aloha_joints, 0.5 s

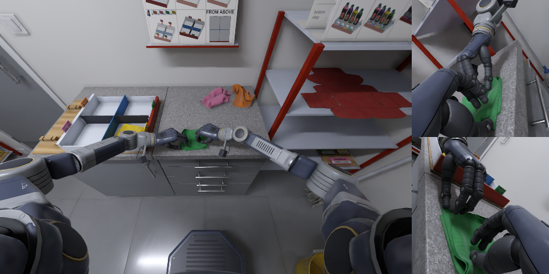R joints 33 52 -90 69 104 -25 -58, 562 26 22, 21 38 -90, 42 80 43, 6, tips 15 36 125, 24 57 126, 6 56 125, -10 40 66, -22 39 60. L joints 50 67 -114 64 -10 45 65, 530 115 25, 17 -52 -84, -26 79 -55, 23, tips 15 -27 124, 23 -66 125, 6 -66 125, -10 -40 66, -22 -39 59. Torso joints 650. Base. Head 0 52. Camera 108 1 634, 61 0 -79, 0 -100 0
[0.872, 1.162, -1.998, 1.115, -0.182, 0.793, 1.137, 0.24, 0.015, -0.027, 0.124, 0.023, -0.066, 0.125, 0.006, -0.066, 0.125, -0.010, -0.040, 0.066, -0.022, -0.039, 0.059, 0.568, 0.910, -1.572, 1.204, 1.814, -0.430, -1.007, 0.06, 0.015, 0.036, 0.125, 0.024, 0.057, 0.126, 0.006, 0.056, 0.125, -0.010, 0.040, 0.066, -0.022, 0.039, 0.060, 0.650, 0.000, 0.000, 0.000, 0.000, 0.908]

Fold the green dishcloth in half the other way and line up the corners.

[0.875, 1.184, -2.001, 1.134, -0.183, 0.783, 1.154, 0.30, 0.014, -0.022, 0.125, 0.023, -0.066, 0.125, 0.006, -0.066, 0.125, -0.010, -0.040, 0.066, -0.021, -0.039, 0.059, 0.567, 0.904, -1.571, 1.198, 1.815, -0.432, -1.015, 0.16, 0.014, 0.027, 0.126, 0.024, 0.057, 0.126, 0.006, 0.057, 0.125, -0.010, 0.040, 0.066, -0.021, 0.039, 0.060, 0.650, 0.000, 0.000, 0.000, -0.001, 0.907]
